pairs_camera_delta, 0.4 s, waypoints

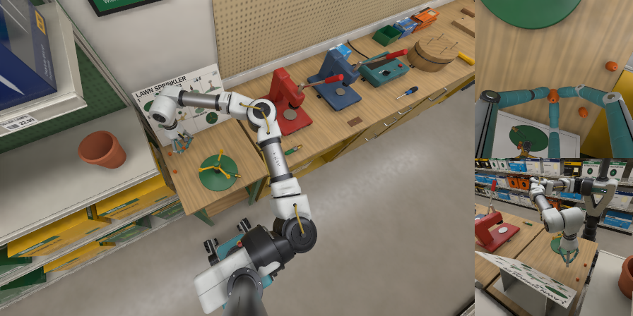R -271 -51 945, 0 42 91, -95 28 -13, 12, tips 0 -13 199, 10 6 198, -10 6 199. Camera 906, 0 -42 -91

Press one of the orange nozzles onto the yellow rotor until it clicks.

position x=+142 y=-6 z=-66 rotation rx=-0.1 ry=+0.1 rz=-0.1 grip=-12 thumb thumb_x=+0 thumb_y=+10 thumb_z=-3 index index_x=-12 index_y=-7 index_z=-5 middle middle_x=+12 middle_y=-8 middle_z=-5
